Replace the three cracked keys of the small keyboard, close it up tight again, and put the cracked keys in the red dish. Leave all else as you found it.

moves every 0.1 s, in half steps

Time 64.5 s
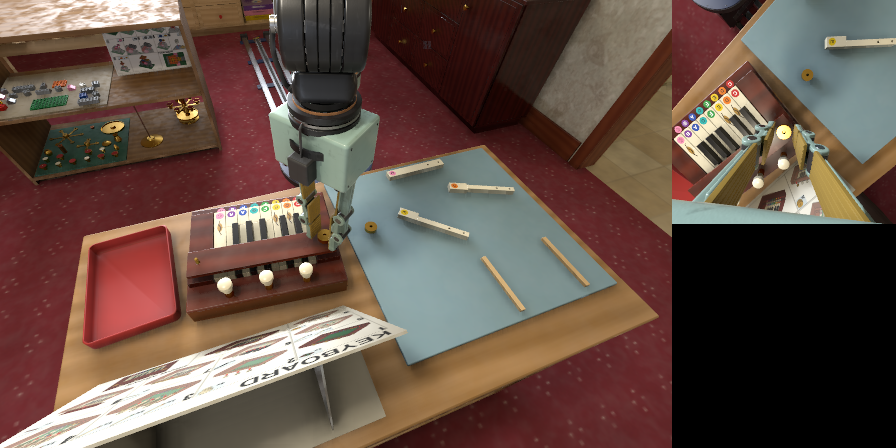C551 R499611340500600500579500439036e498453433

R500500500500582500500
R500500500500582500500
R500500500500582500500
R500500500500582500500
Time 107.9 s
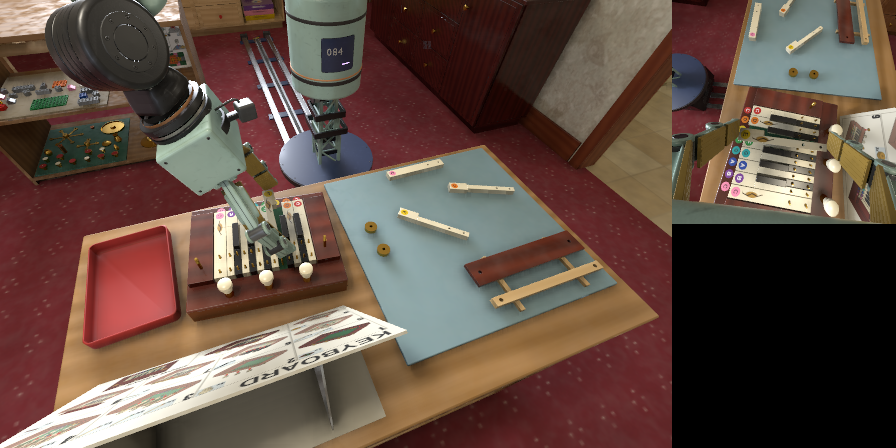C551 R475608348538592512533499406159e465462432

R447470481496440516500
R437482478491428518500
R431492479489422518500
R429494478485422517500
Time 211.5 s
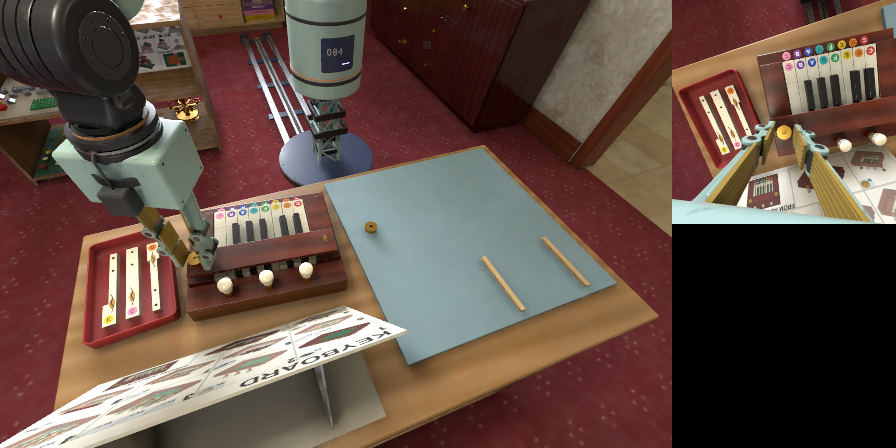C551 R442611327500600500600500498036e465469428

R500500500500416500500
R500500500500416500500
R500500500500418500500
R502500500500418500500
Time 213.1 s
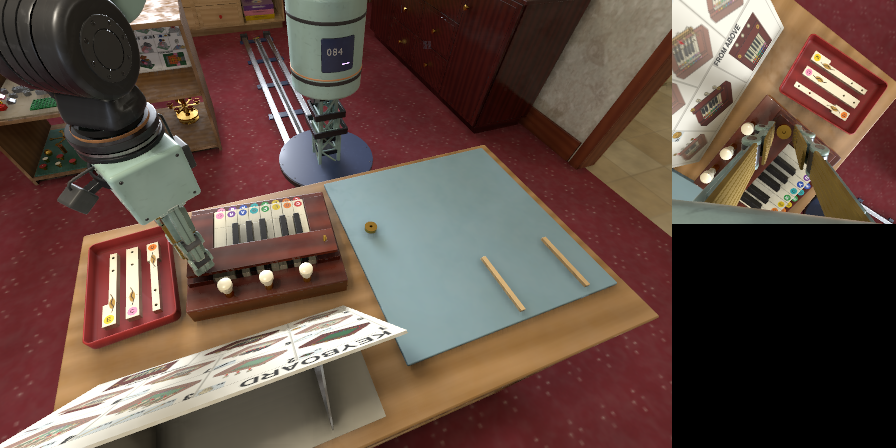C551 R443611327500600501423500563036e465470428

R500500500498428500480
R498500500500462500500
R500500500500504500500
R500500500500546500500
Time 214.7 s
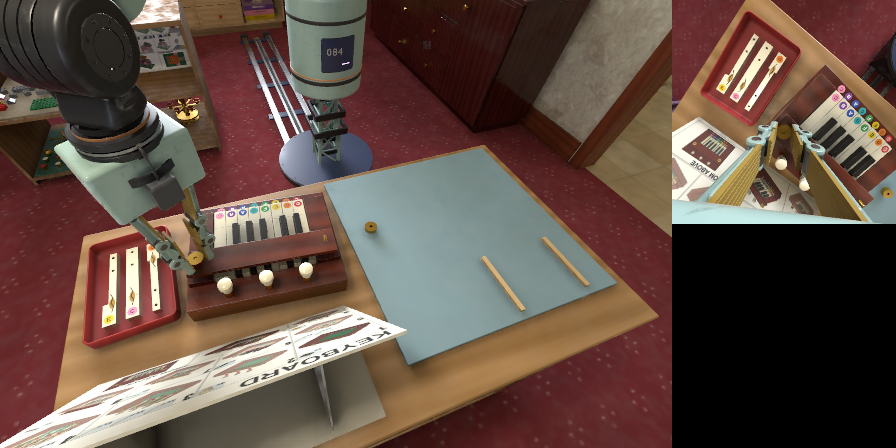C551 R443611327500600500571500571026e465470428

R500500500500582500500
R500500500500584500500
R500500500500584500500
R500500500500582500500
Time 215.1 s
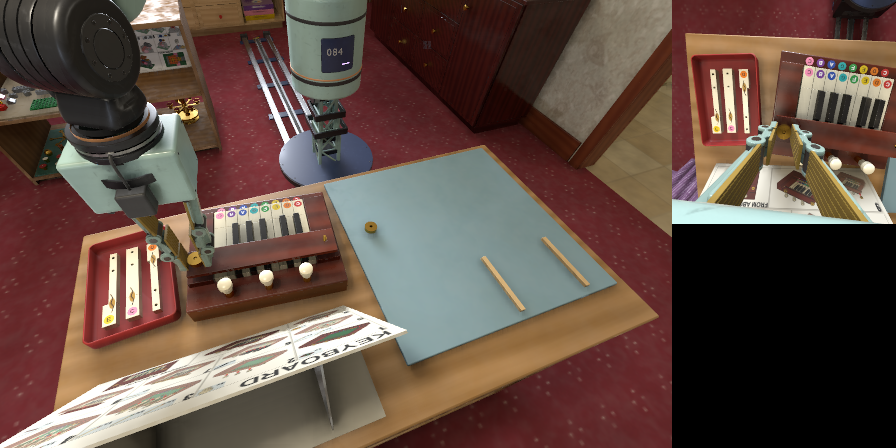C551 R442611327500600500599500516026e465470428

R500500500500582500500
R500500500500582500500
R500500500500582500500
R500500500500582500500
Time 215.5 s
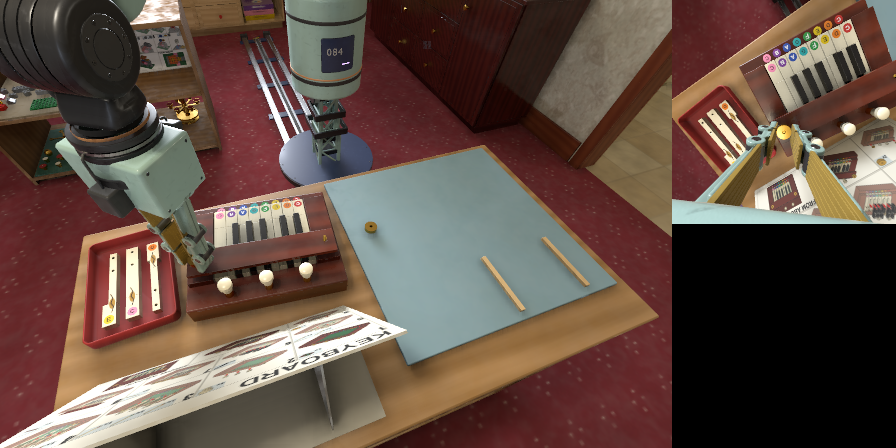C551 R442611327500600500590500456026e465470428

R500500500500582500500
R500500500500582500500
R500500500500584500500
R500500500500584500500
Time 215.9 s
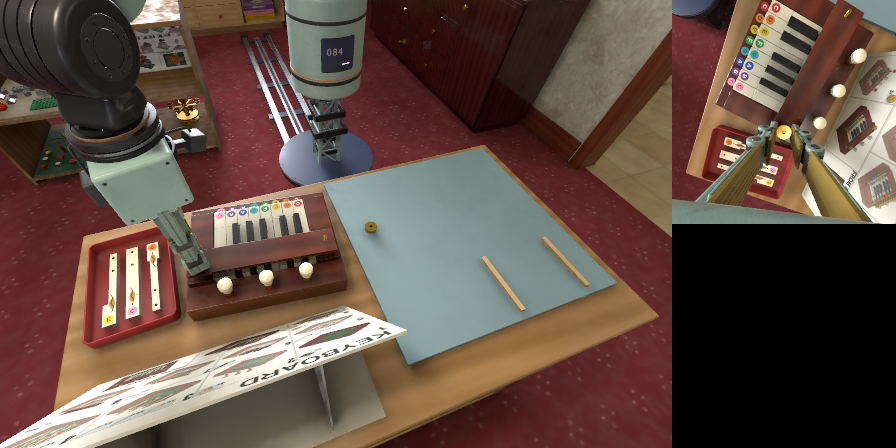C551 R442611327500600500548500412026e465470428

R500500500500582500500
R500500500500582500500
R500500500500582500500
R500500500500582500500
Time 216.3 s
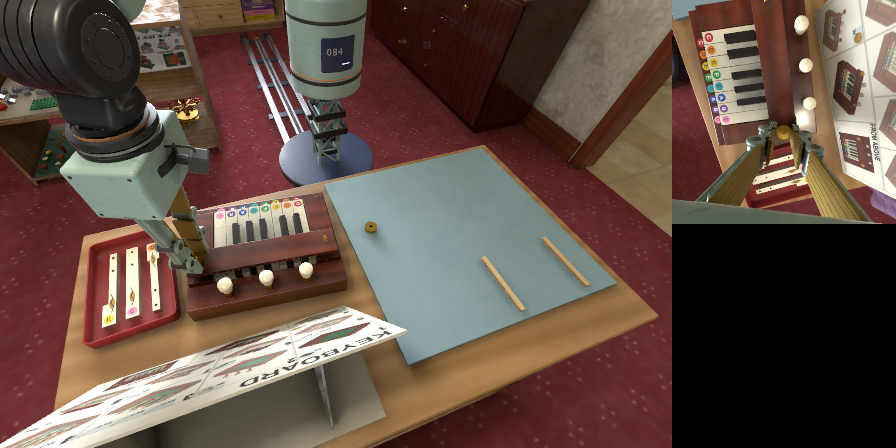C551 R442611327500600500488500401026e465470428

R500500500500584500500
R500500500500584500500
R500500500500582500500
R500500500500582500500
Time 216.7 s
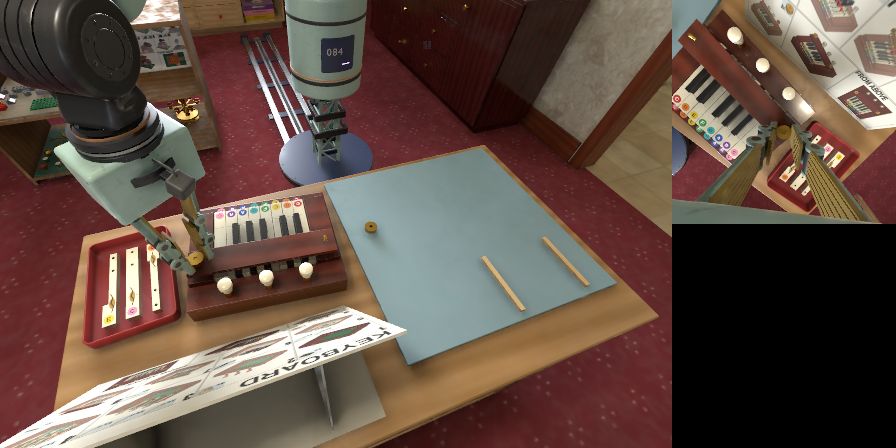C551 R442611327500600500433500426026e465470428

R500500500500582500500
R500500500500582500500
R500500500500582500500
R500500500500582500500
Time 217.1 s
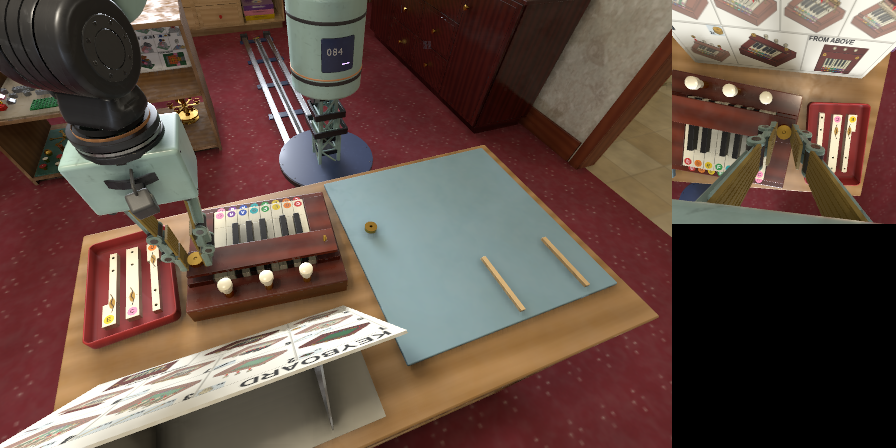C551 R442611327500600500402500479026e465470428

R500500500500568500500
R500500500500536500500
hold
hold
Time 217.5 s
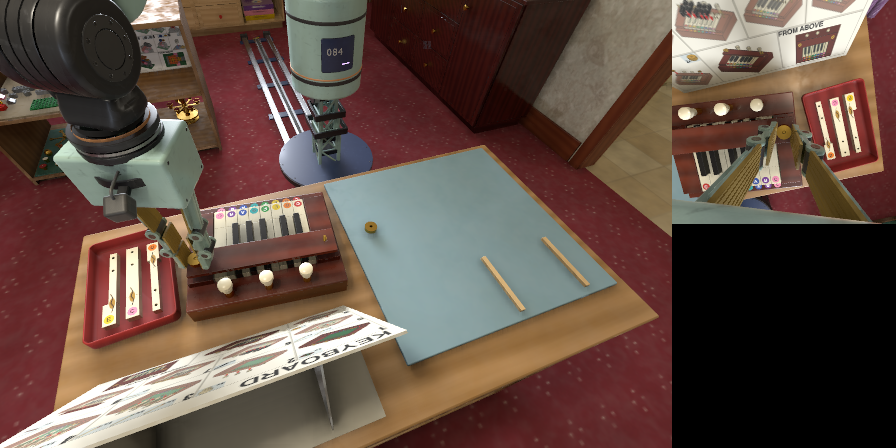C551 R442611327500600500400500502026e465470428

R500500500500496500510
R500500500500488500500
R500500500500460500500
R500500500500434500500
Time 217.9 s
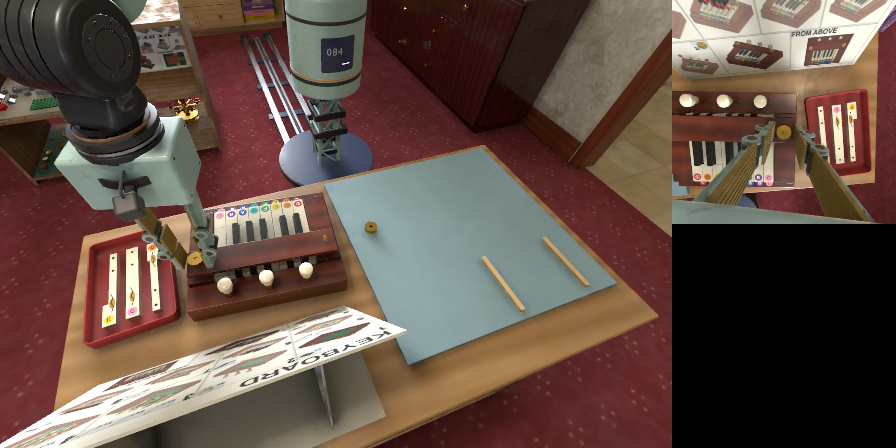C551 R442611327500600500402500482037e465470428

R500500500500420500500
R500500500500418500500
R500500500500418500500
R500500500500418500500
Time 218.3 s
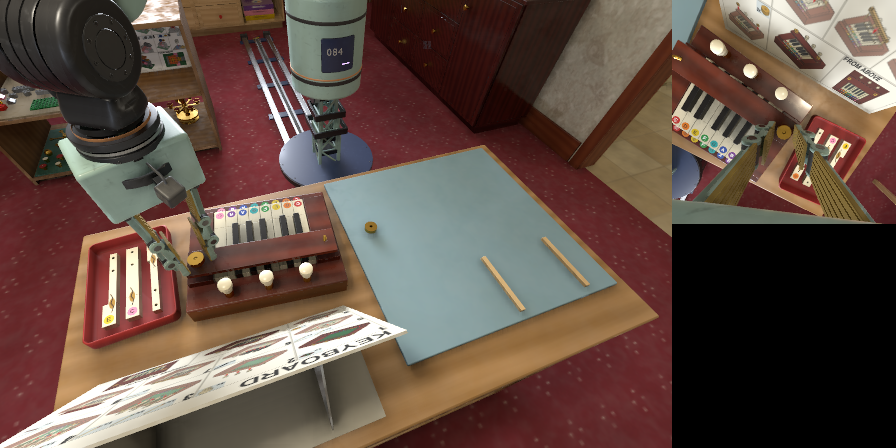C551 R442611327500600500430500429037e465470428

R500500500500420500500
R500500500500420500500
R500500500500418500500
R500500500500418500500
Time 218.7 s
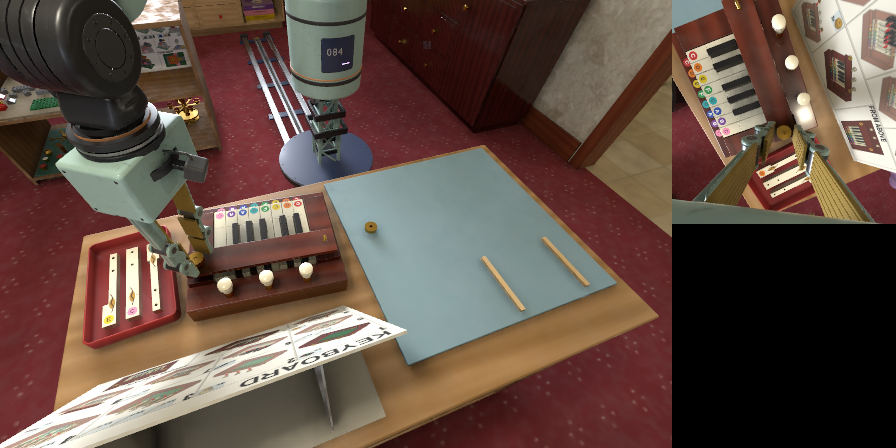C551 R442611327500600500483500401037e465470428

R500500500500420500500
R500500500500420500500
R500500500500420500500
R500500500500420500500
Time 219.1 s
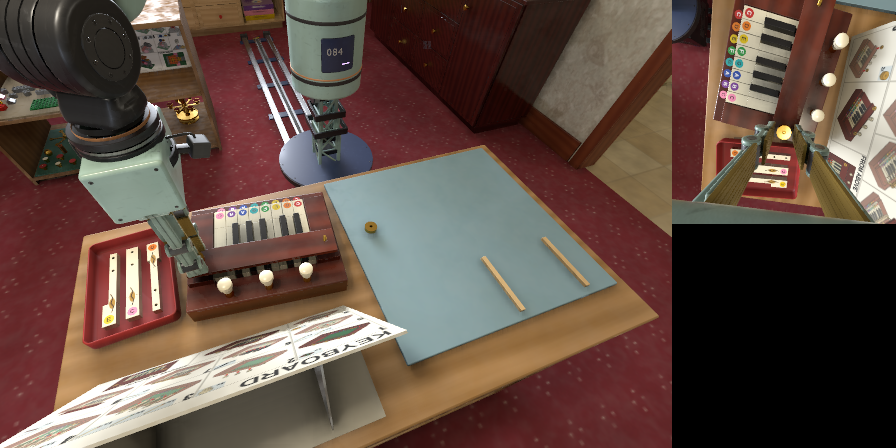C551 R442611327500600500542500409037e465469428

R500500500500418500500
R500500500500418500500
R500500500500418500500
R500500500500420500500
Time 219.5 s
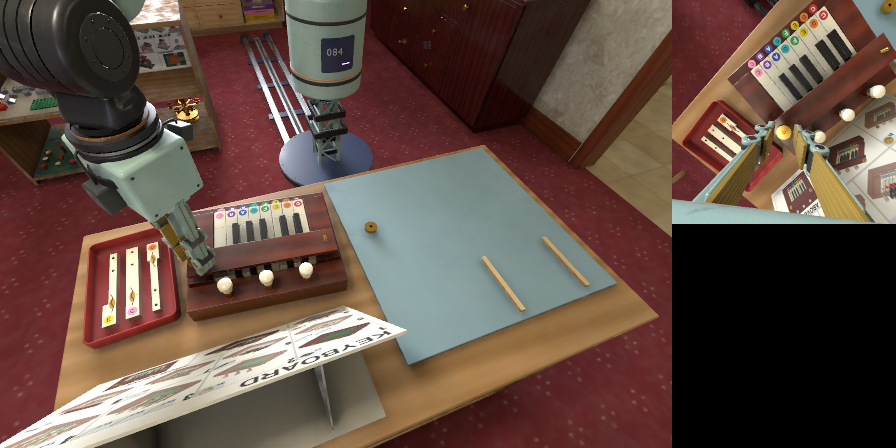C551 R443611327500600500583499444037e465470428

R500500500500420500500
R500500500500420500500
R500500500500418502500
R500500500500418502500
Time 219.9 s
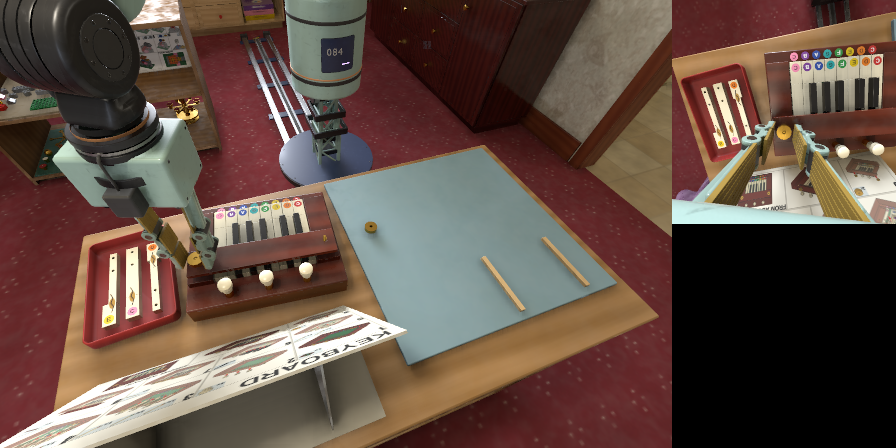C551 R442611327500600500600500509037e465470428

R500500500500418500500
R500500500500420500500
R500500500500426500480
R502500500500456500500
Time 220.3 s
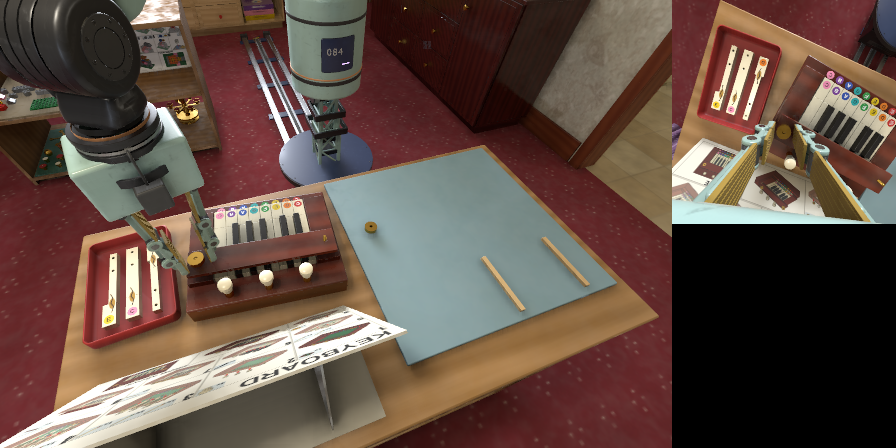C551 R443611327500600500580500560037e465470428

R500500500500494500500
R500500500500536500500
R500500500500568500500
R500500500500582500500
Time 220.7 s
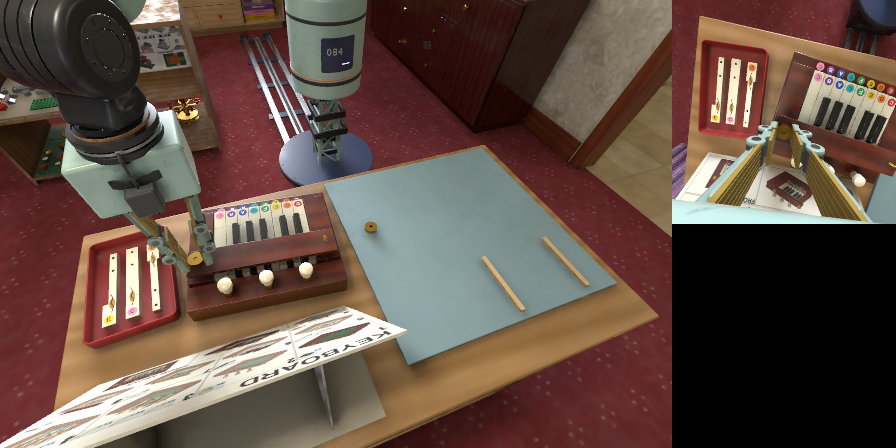C551 R442611327500600500595500532026e465470428

R500500500500582500500
R500500500500582500500
R500500500500582500500
R500500500500582500500
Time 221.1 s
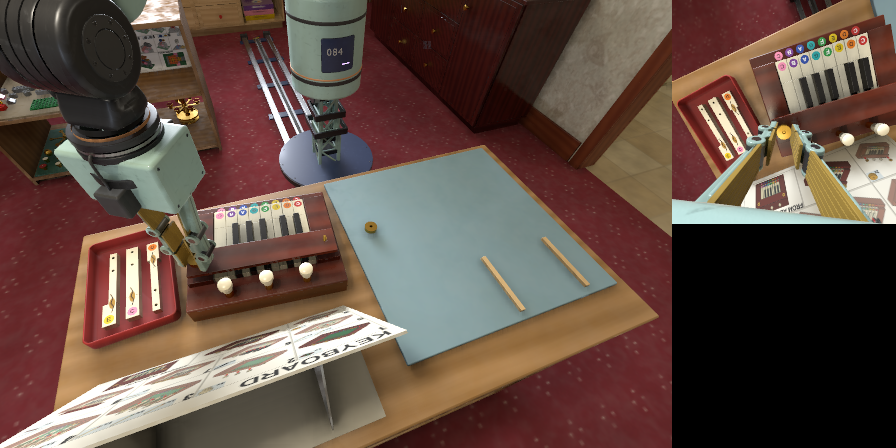C551 R442611327500600500596500472026e465470428

R500500500500582500500
R500500500500580500500
R500500500500580500500
R500500500500582500500
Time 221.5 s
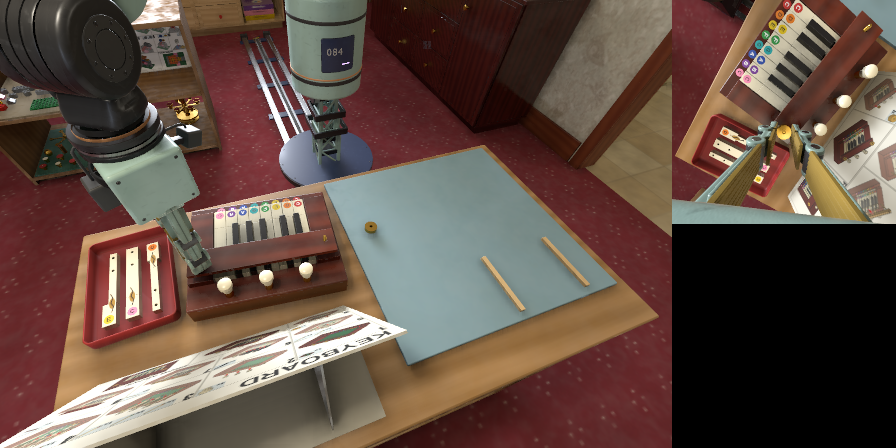C551 R442611327500600500563500422026e465470428

R500500500500582500500
R500500500500582500500
R500500500500582500500
R500500500500582500500
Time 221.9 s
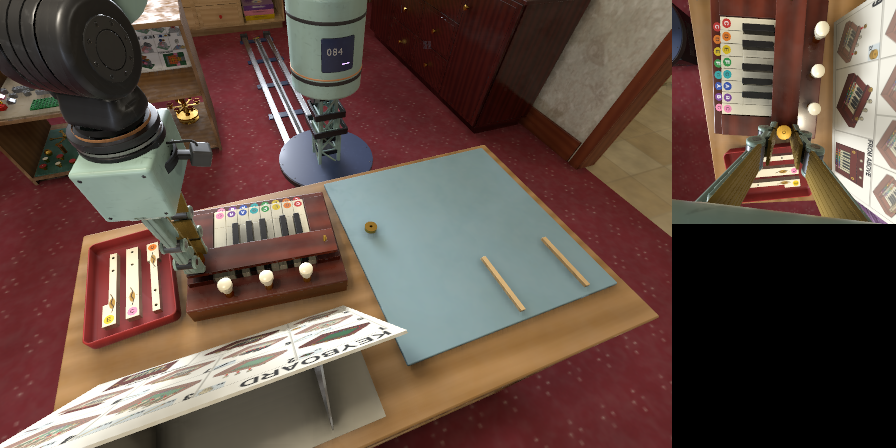C551 R442611327500600500508500400026e465470428

R500500500500582500500
R500500500500584500500
R500500500498584500500
R500500500498582500500
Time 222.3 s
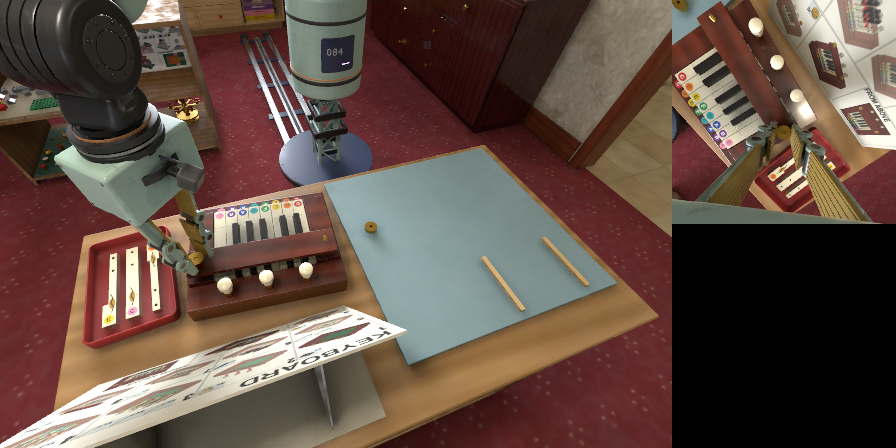C551 R443611327500600499450499413027e465470428

R500500500500584500500
R500500500502584499500
R500500500500584500500
R500500500498584501500
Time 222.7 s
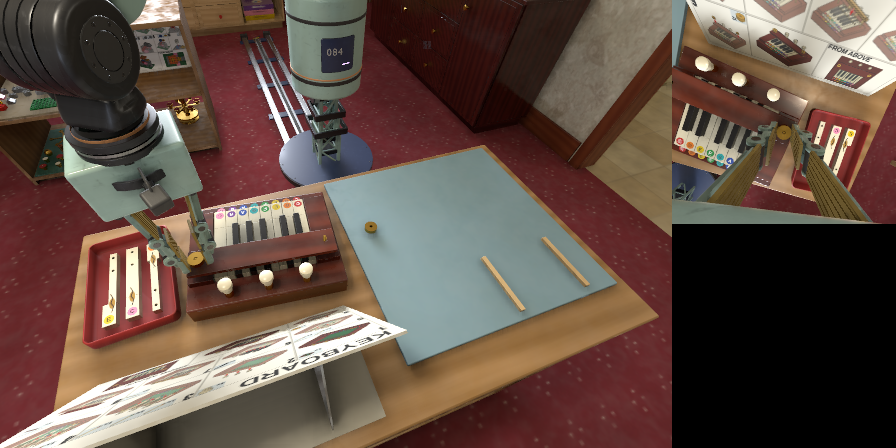C551 R443611327500600500409500459027e465470428

R500500500500584500500
R500500500502578499500
R500500500500550498500
R500500500498518501500
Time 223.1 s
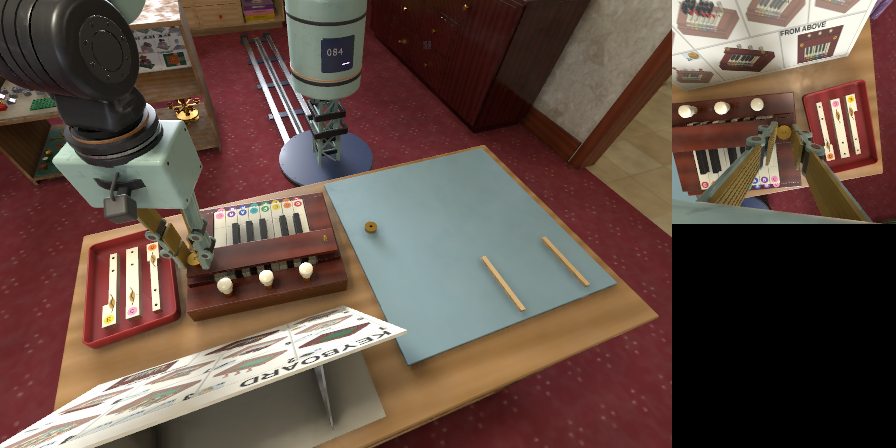C551 R442611327500600500400500501026e465470428

hold
hold
R500500500502500500515
hold
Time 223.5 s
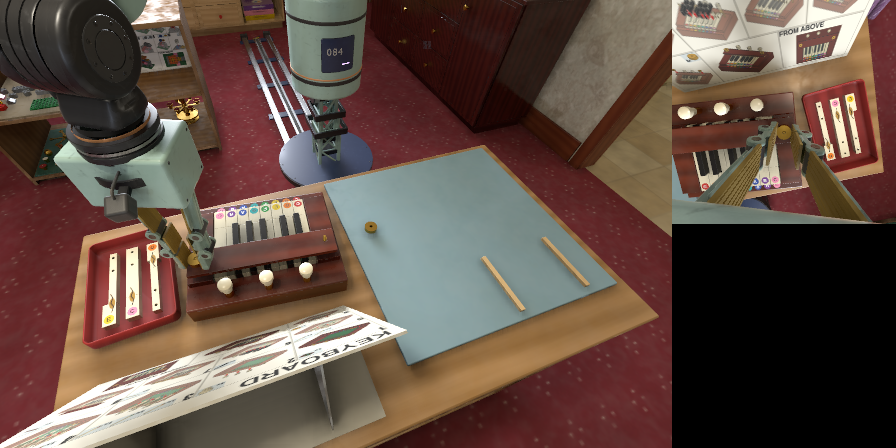C551 R442611327500600500400500501026e465470428

hold
hold
hold
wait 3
R500486500
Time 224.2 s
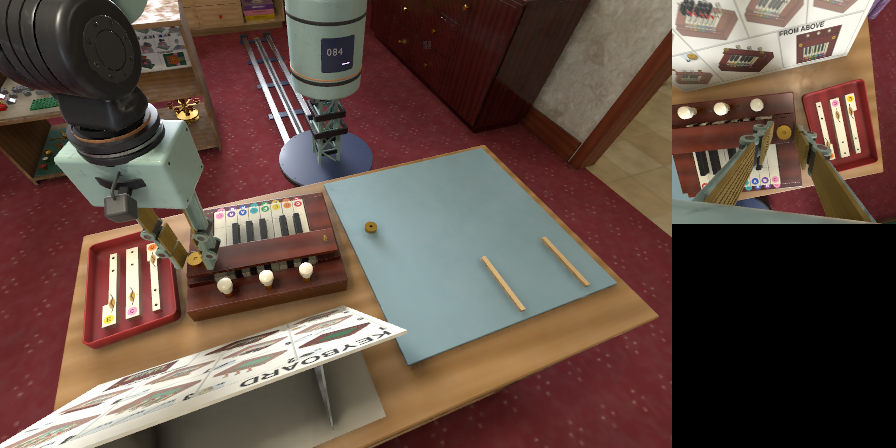C551 R442611327500600500400500501041e465470428

R500472500
R500460500
R504458501500496500500
R524458510500474500500
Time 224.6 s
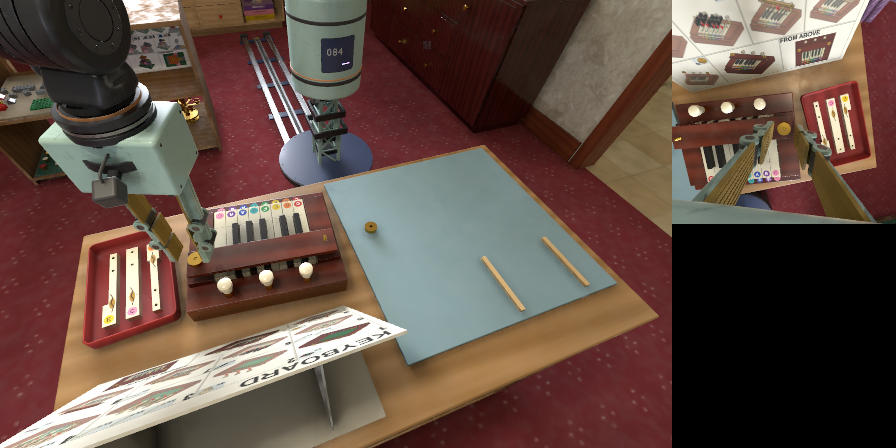C551 R443604327500600500400500500041e466466430

R548460520500450500504
R565474527502432500500
R571486528502426500500
R573496529502424500500
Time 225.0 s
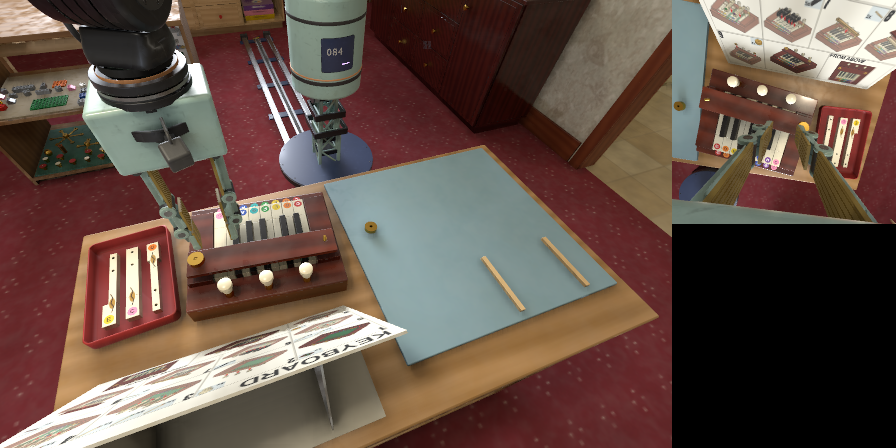C551 R455598332499600499410499457045e473455434

R573496529502424500500
R573498529502424499500
R571498530502424499500
R571500530502422499500
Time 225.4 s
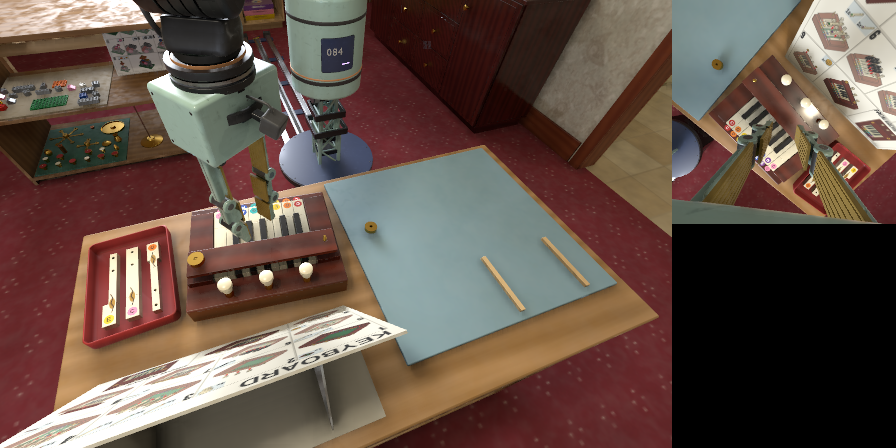C551 R470598338499600499448499415045e482448437

R573500531502424499500
R573500529502424499500
R571500530502424499500
R571498530502424499500
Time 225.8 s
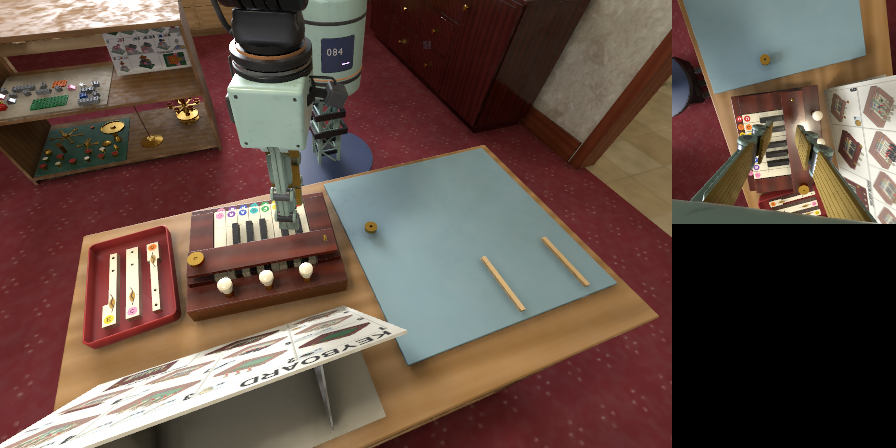C551 R486598344499600499503499400045e491442440

R571500530502424499500
R573500529502424499500
R573500529502424499500
R571502528502424499500
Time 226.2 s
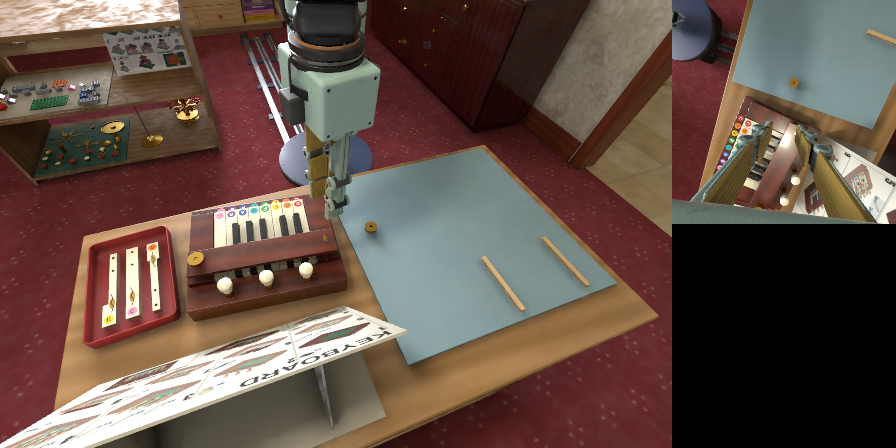C551 R501598351499600499557500418045e500438443

R571508530502424499500
R571518530502424499500
R571532530500426498500
R562552526500436498500
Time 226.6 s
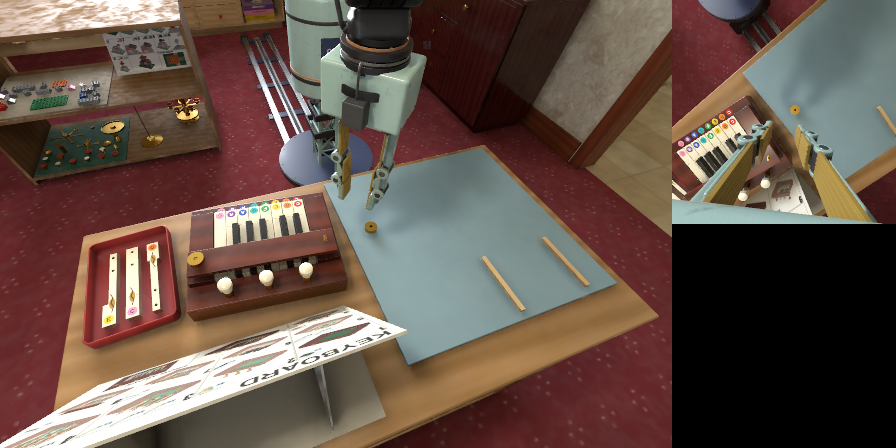C551 R516602357500600499592500461045e509437444

R548564520500450498500
R532570512500466498500
R518570509500480498500
R507560504
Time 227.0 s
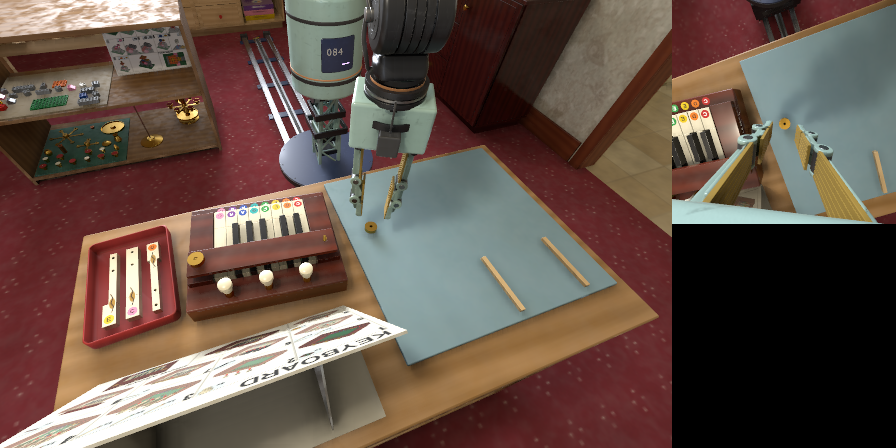C551 R524616360500600500599500488045e514444439

R502550500
R500528500
R500510500500500500500
hold
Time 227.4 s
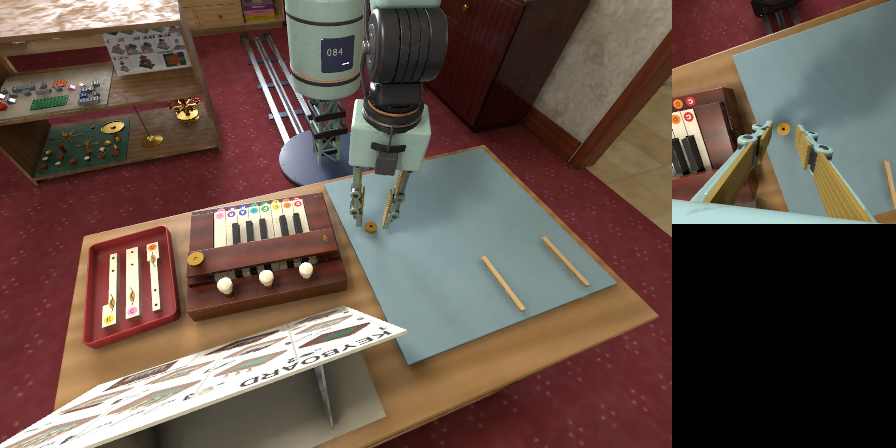C551 R524623361500600500599500489045e515449436

hold
R500516500
R498530500
R499534498
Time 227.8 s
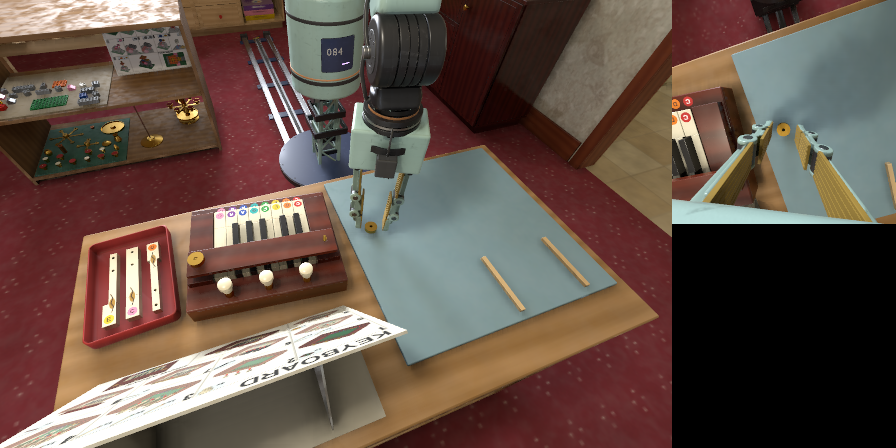C551 R524626360500600500599500489045e515451435

R500526500498500500471
R500514500
hold
hold
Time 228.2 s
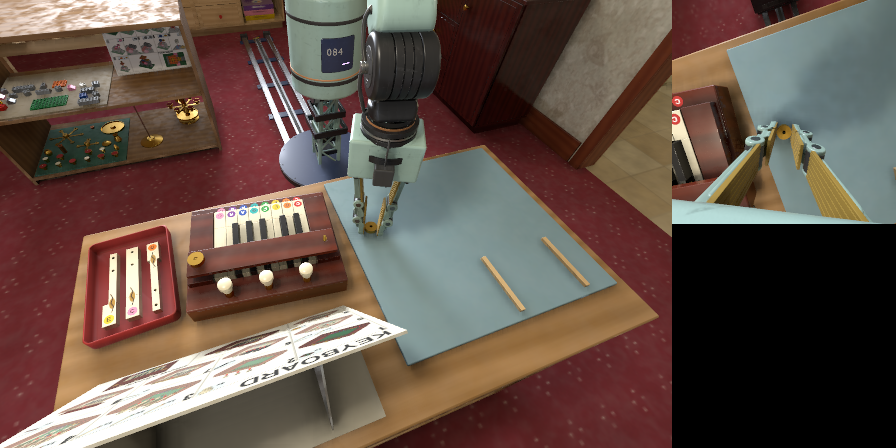C551 R524630360500600500599500489027e515453434

hold
hold
hold
hold
R500478500
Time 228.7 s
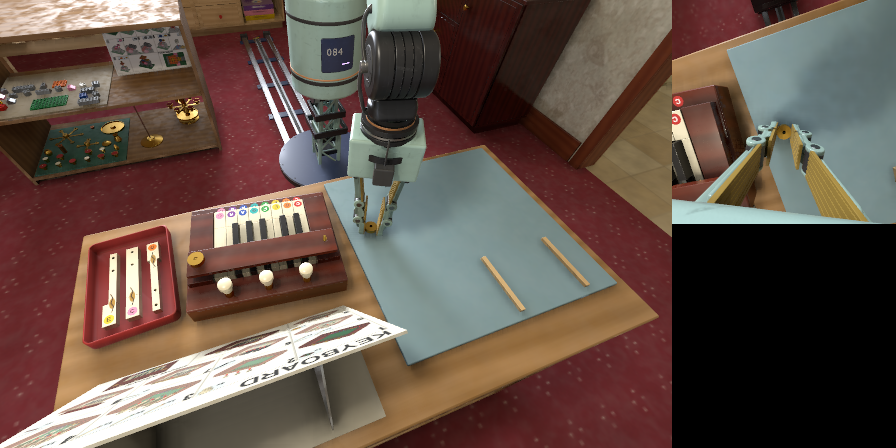C551 R524629360500600500599500489026e515453434

R500454500500498500500
R498428500500490500500
R495418497502478500500
R486420490504456501500
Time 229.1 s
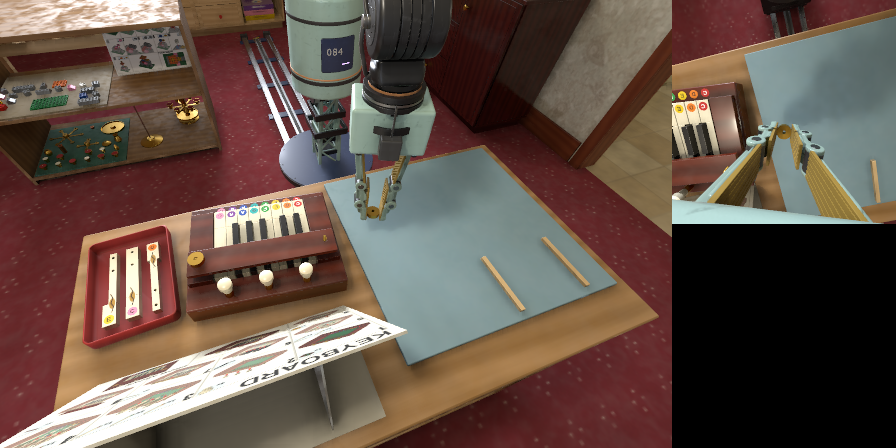C551 R523614360500600499600500501026e514444440

R482432483504434501500
R478456480502424500500
R478470482502424500500
R476480482500424500500
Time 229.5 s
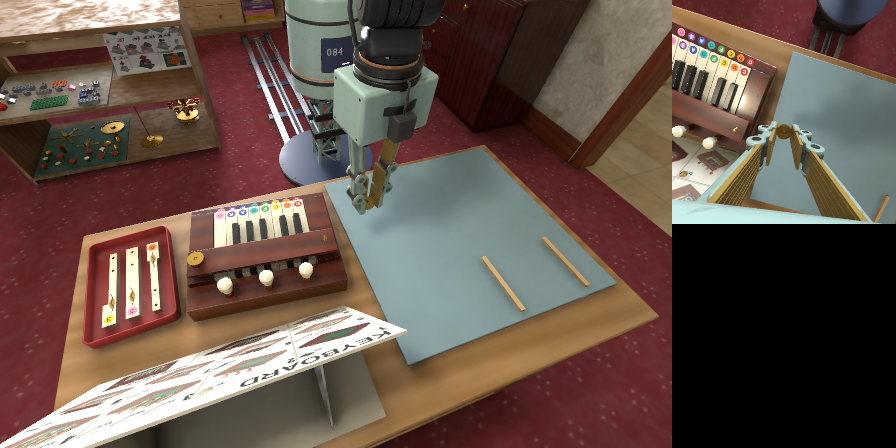C551 R519605356500600500584500554026e511440442

R478486482500424500500
R478490482500424500500
R478494482500424500500
R478496482498422500500
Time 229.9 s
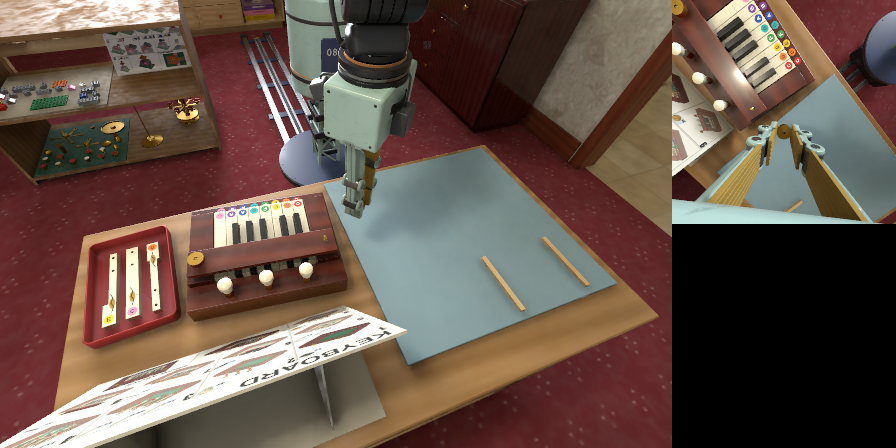C551 R514603352501600501542499591026e507441441

R478498482498424501500
R477500484498426501500
R478502482500424502500
R478500482500424500500
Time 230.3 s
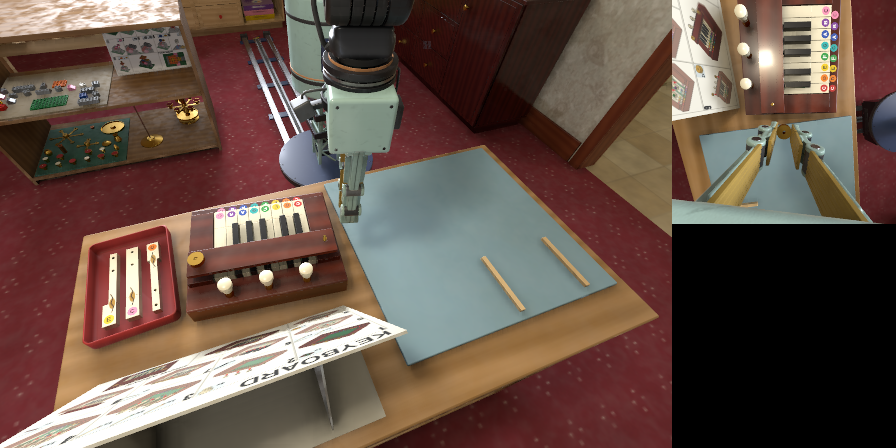C551 R509602348500600500486500599026e505443440

R478502482500424500500
R478502482498424500500
R478500482498424500500
R478502482498424501500
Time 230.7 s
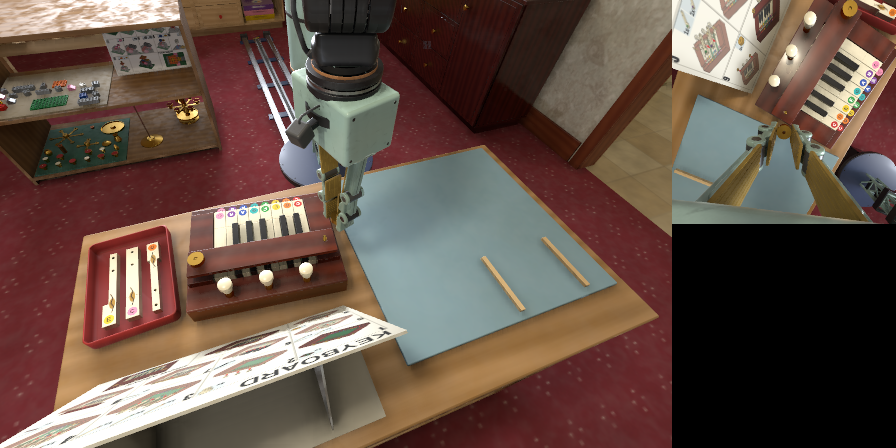C551 R504603344500600500435500576026e502445438

R478504482498424501500
R480506483500426502500
R479506484500430500500
R484508488500444500500
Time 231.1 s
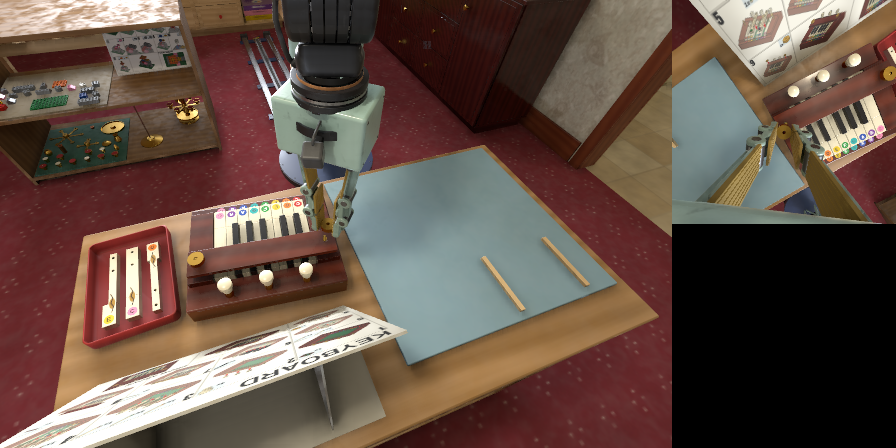C551 R500604341500600500405500532026e499449436

R488508491498464500500
R495508495498482501500
R498508500
R500508500
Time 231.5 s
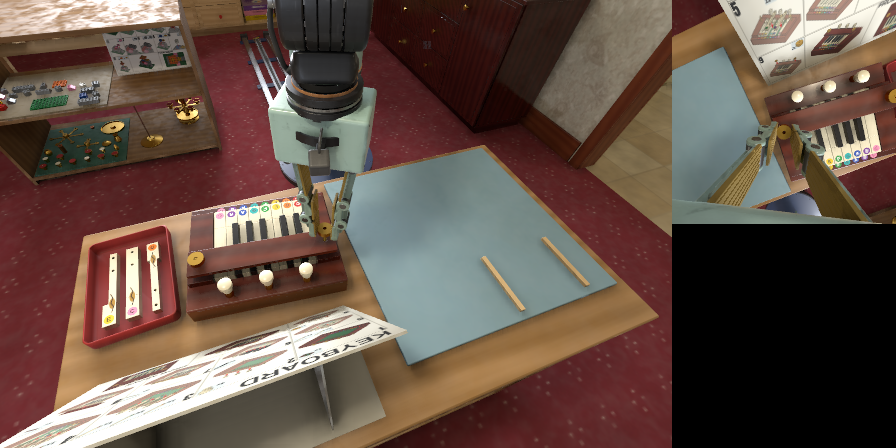C551 R499606340500600500402500520026e498450435

R500506500500500500500
R500504500
hold
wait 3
R500502500
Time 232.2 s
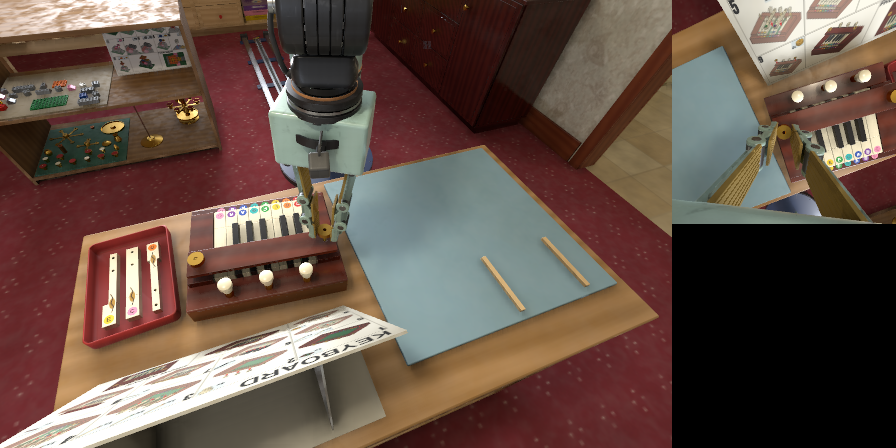C551 R499607340500600500402500520026e498450434

R500504500
R500508500
R500510500
R500512500
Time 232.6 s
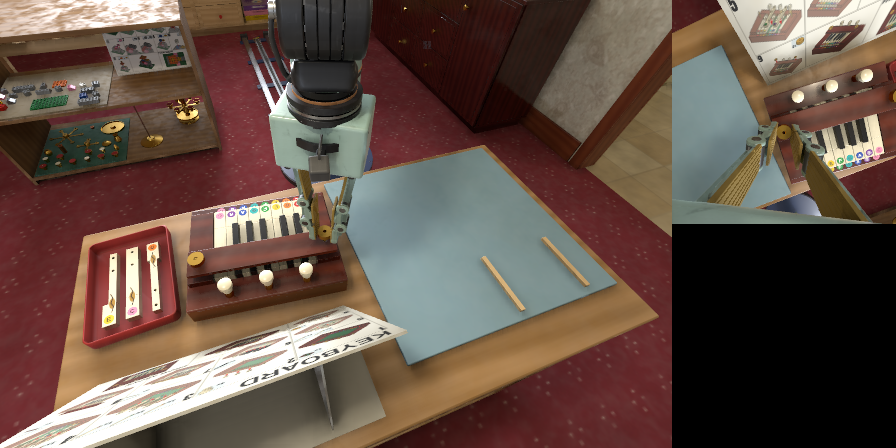C551 R499608340500600500402500520026e498451434

R500512500
R500512500500498500500
R500510500
hold
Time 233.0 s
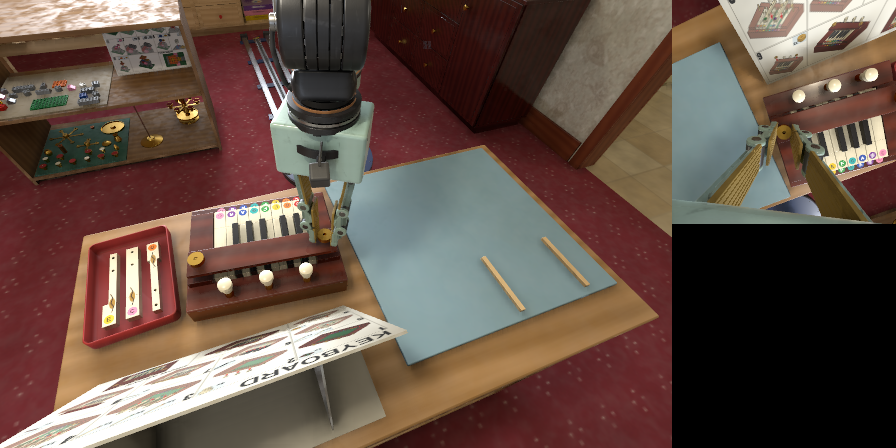C551 R499610340500600500402500519026e498453433

R500500500
hold
hold
hold
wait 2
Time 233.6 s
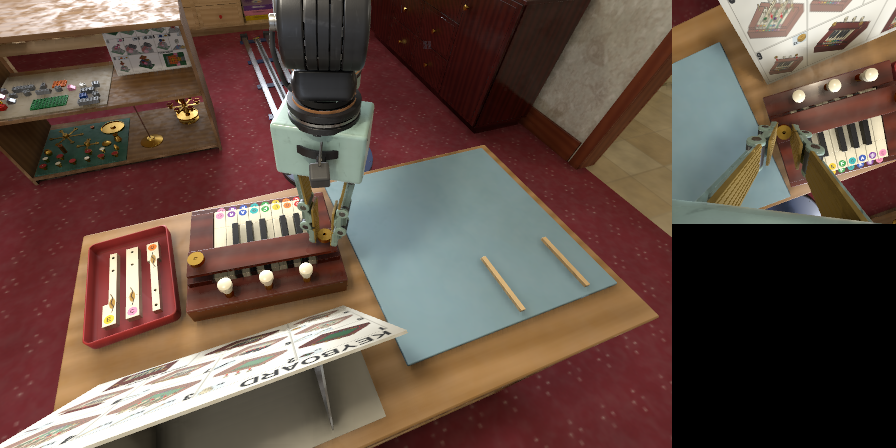C551 R499610340500600500402500519026e498453433

R500500498500536500500
R500500498500570500500
R500500500500584500500
R500500500500584500500
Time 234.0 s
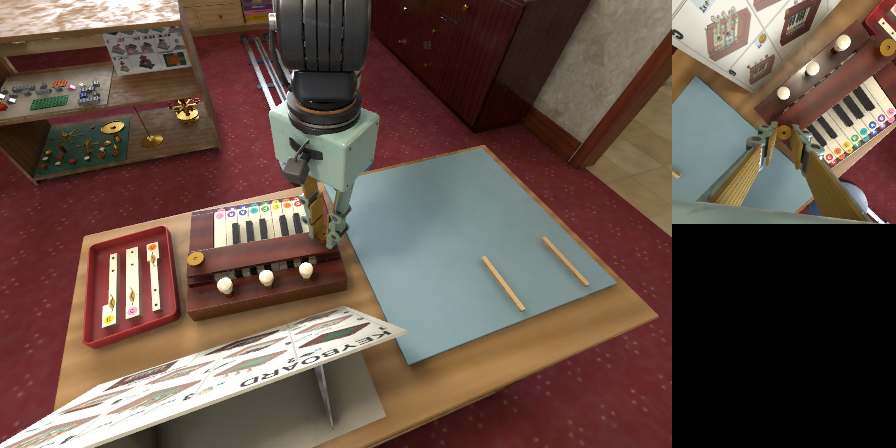C551 R499610340500600500422500563026e498453433

R500500500500584500500
R500500500500584500500
R500500500500584500500
R500500500500582500500
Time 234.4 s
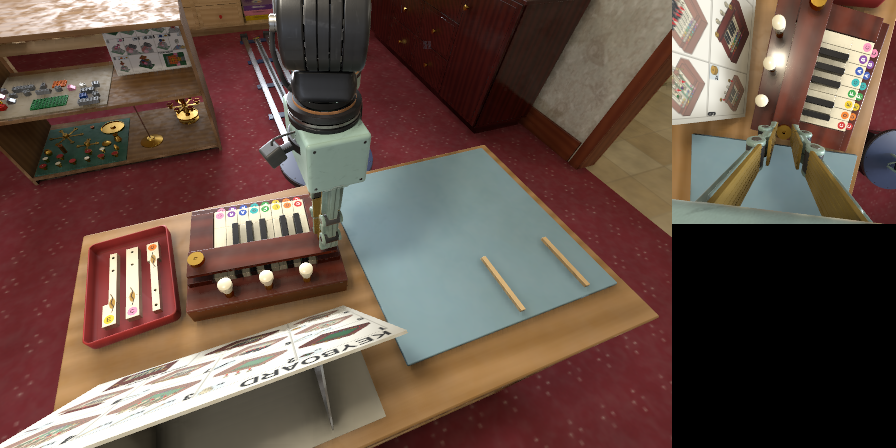C551 R499610340500600500474500597026e498453433

R500500500500582500500
R500500500500582500500
R500500500500584500500
R500500500500584500500
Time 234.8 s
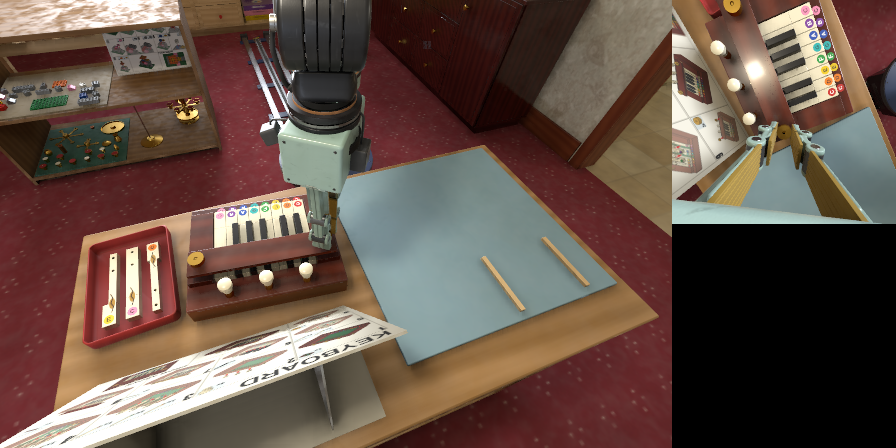C551 R499610340500600500535500594026e498453433

R500500500500584500500
R500500500500582500500
R500500500500580500500
R500500502500580500500
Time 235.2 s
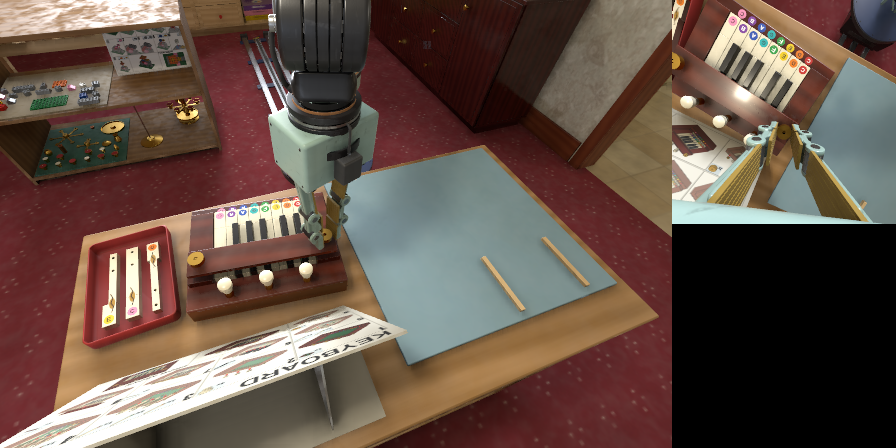C551 R499610340500600500582500557026e498453433

R500500502500580500500
R500500500500580500500
R500500500500580500500
R500500500500580500500
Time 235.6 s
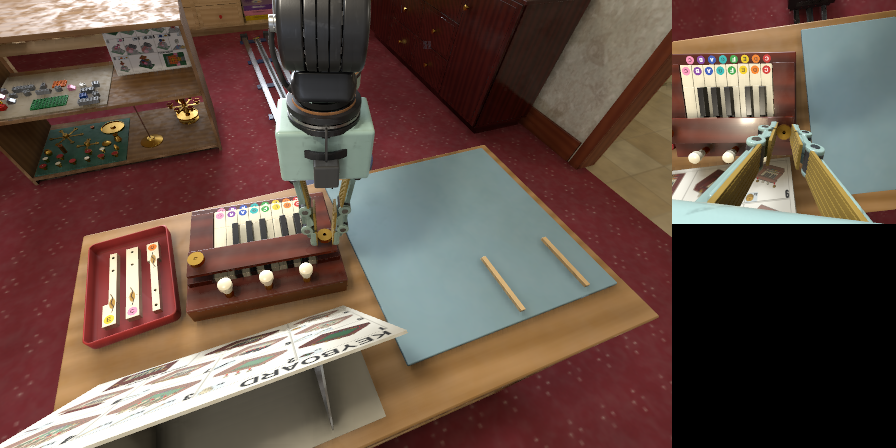C551 R499611340500600500600500507026e498453433

R500500502500580500500
R500500500500582500500
R500500500500582500500
R502500500500580500500
